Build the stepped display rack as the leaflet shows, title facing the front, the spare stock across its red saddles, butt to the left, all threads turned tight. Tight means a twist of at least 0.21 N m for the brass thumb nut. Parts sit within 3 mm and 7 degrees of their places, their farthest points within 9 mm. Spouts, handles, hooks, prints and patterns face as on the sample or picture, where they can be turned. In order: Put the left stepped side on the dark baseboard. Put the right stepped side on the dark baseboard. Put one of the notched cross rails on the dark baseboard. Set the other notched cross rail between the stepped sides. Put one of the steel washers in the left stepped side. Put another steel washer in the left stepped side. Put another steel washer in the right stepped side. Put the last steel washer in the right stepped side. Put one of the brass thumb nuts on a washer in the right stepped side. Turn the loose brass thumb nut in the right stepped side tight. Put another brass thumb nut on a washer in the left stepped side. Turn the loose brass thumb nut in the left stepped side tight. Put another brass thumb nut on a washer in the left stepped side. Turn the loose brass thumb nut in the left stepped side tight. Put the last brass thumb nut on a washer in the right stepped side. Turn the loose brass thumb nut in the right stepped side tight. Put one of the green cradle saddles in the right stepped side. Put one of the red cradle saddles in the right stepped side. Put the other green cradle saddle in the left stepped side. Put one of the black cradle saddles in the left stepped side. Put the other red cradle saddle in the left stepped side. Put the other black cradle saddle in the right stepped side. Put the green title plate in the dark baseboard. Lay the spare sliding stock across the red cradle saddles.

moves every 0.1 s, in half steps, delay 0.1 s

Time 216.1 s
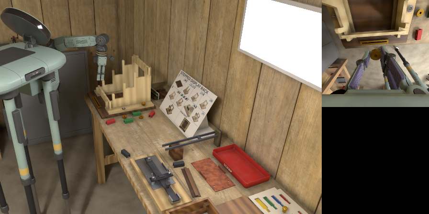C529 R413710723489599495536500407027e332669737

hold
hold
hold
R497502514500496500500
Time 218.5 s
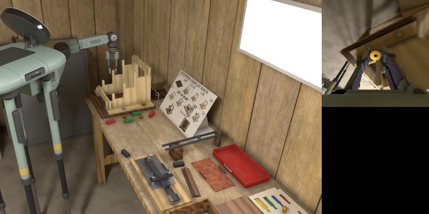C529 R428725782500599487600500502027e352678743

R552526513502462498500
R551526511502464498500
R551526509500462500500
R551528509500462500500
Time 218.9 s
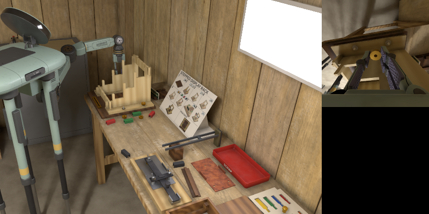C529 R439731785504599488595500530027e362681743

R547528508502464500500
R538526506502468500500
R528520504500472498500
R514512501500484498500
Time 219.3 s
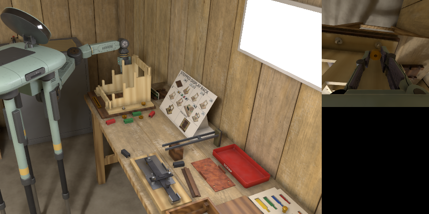C529 R449737787506599489584500554027e371685743

hold
R500500498500500500500
R500498500
hold
R500500500
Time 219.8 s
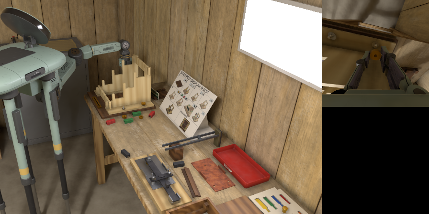C529 R451739787508599490580500560027e372686743

R498512502
R497524503
R497528503
R497526503
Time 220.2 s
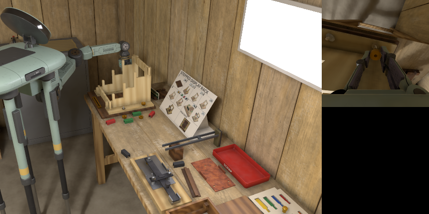C529 R451742788508599490580500560027e371687743

R497522503
R498518502
R498516500
R500514500
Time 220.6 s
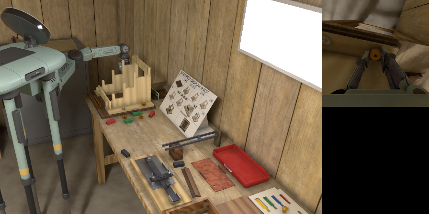C529 R450746788508599490580500560027e370689744

R500510502
R500508500
R500504500
hold
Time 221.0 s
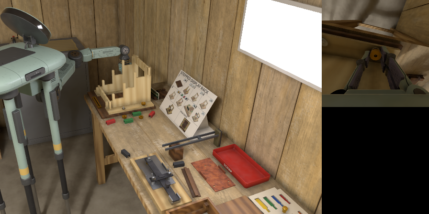C529 R450749788508599490580500560027e370690745

hold
R500500500500508498506
R500500500500520498500
R500500500503548495500
R500500500506576491500
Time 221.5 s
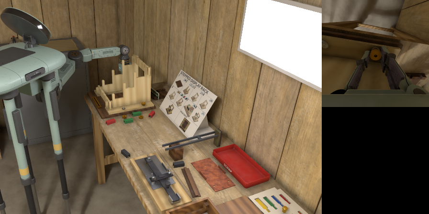C529 R450749788508599489584499555028e370690745

R500500500508590490500
R500498500508592490500
R500498500506592489500
R500498500506590489500
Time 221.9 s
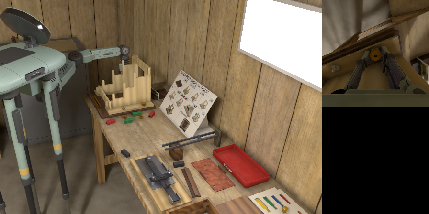C529 R450749788507599490600492495028e370692745

R500498498506592489500
R500498498506592489500
R500498498506592489500
R500498498506588489500
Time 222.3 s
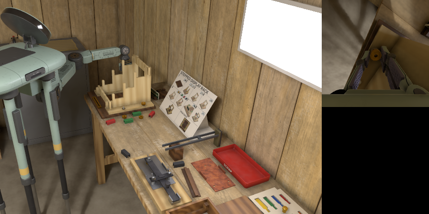C529 R450749788507599490573488433028e370694746

R500498498504574491500
R498498498503558495510
R498498498500526498507
R500498500498492502500
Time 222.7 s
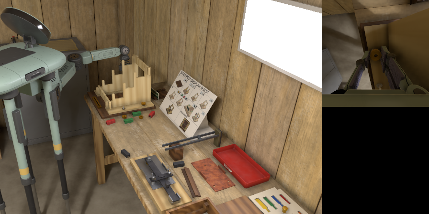C529 R450749788508599490526488404030e369696746

R500502500495446505500
R500502500494410509500
R500500502492396510500
R500498500491390512500
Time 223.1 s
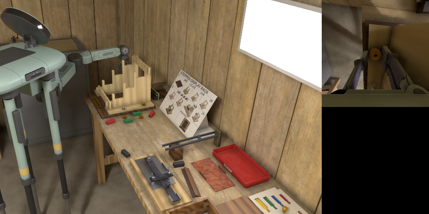C529 R450749788508599490556487418035e369695746

R500500500491392512500
R500500500492390510500
R500500500492390510500
R500500500492390510500
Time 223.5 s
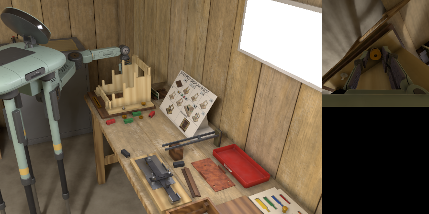C529 R450749788508599490599491486035e370693745

R500500500491390512500
R500500500491392512500
R500500500492392510500
R500500500492392510500
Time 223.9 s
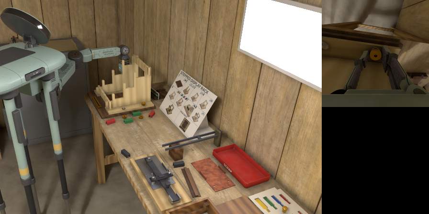C529 R450749788508599490578501563035e370691745

R500500500491392512500
R500500500492394510500
R500500500494410509500
R500498500494432507489
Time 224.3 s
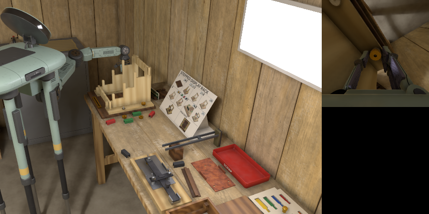C529 R450749788508599490508509599035e370688744

R500500500497468503500
R500502500500508500500
R500500500503554495500
R500500500506590489500
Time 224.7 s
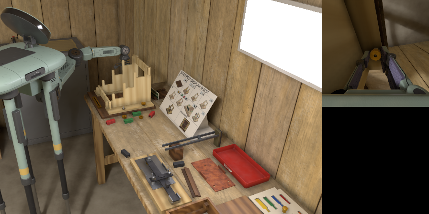C529 R450749788508599490482511598029e371687743

R500500500509608488500
R500500500509612488495
R500500500508610490500
R500500500509608488500
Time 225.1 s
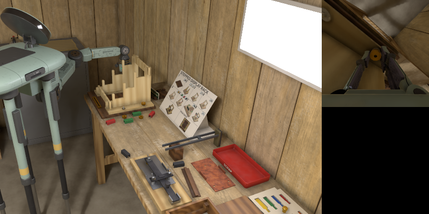C529 R450749788508599490553505584028e370690744

R502498500509608488500
R502498498509610488500
R500498498509610488500
R500498498509610488500
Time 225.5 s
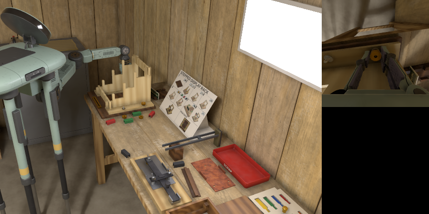C529 R450749788507599490598495520028e370693745

R500498498507610487500
R500498498507610487500
R498498498507608487500
R498498498507606487500
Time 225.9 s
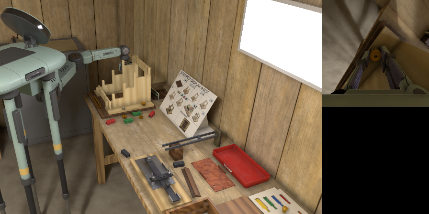C529 R450749788507599490581489442028e370695746

R498498498506588491500
R498498498504570493500
R498498498501540496500
hold
